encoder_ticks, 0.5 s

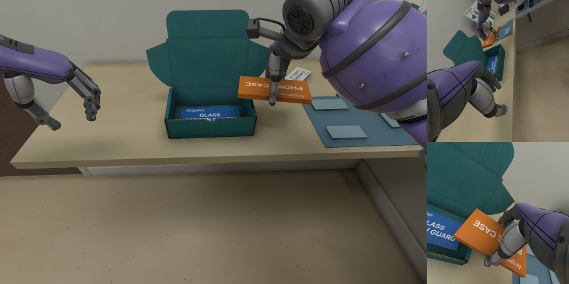R joints 104 31 -50 97 39 -98 52, 636 -139 873, 0 0 -100, 99 -13 0, 75, tips 15 0 126, 21 89 125, 4 89 125, -13 90 122. L joints 88 63 -26 112 98 -87 -19, 480 241 913, 0 0 -100, -50 87 0, 39, tips 15 -20 124, 21 -74 125, 4 -74 125, -13 -75 121. Torso joints 262. Base. Head 0 47. Camera 208 0 1143, 68 0 -73, 0 -100 0
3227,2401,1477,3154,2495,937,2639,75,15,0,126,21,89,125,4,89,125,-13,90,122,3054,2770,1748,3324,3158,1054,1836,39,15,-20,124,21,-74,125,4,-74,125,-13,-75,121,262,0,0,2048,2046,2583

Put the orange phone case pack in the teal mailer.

3268,2236,1405,3064,2472,966,2643,60,14,17,127,20,76,125,4,85,125,-12,88,122,3054,2771,1748,3324,3159,1054,1836,40,15,-20,124,21,-74,125,4,-74,125,-13,-75,121,262,0,0,2048,2046,2583
